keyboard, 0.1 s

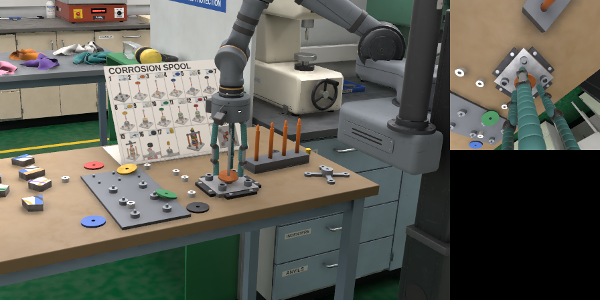R 28 550 1461, 1 100 -1, 91 0 41, 58. Camera 1401, 1 32 95, 100 -3 0

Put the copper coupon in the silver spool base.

> r1 z6
